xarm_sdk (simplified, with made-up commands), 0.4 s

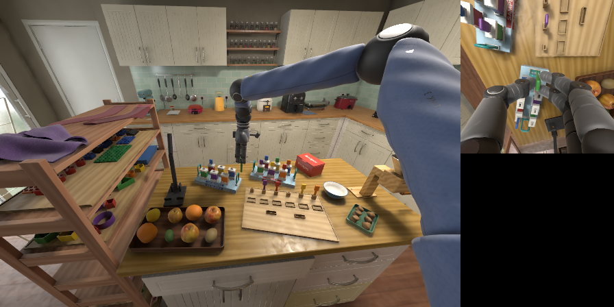R 840 -138 204, -4 0 -100, -95 32 3, 3, tips 0 -13 176, 15 13 178, -15 12 178. Base. Head -5 30. Camera 147 -14 640, 86 -8 -50, -9 -100 0
arm.set_servo_cartesian([840.0, -138.0, 203.7, 178.0, -0.7, -108.4])
arm.set_gripper_position(16)
arm.move_thumb(0.0, -12.6, 176.3)
arm.move_index(15.2, 13.3, 177.6)
arm.move_middle(-15.2, 12.5, 177.8)
base.move(0.0, 0.0, 0.0)
head.move(-5.2, 29.5)

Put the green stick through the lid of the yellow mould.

arm.set_servo_cartesian([905.6, -55.2, 207.1, 178.2, -0.6, -114.1])
arm.set_gripper_position(0)
arm.move_thumb(0.0, -4.4, 173.1)
arm.move_index(15.2, 6.2, 174.9)
arm.move_middle(-15.2, 5.2, 175.0)
base.move(0.0, -0.1, 0.0)
head.move(-5.0, 29.5)
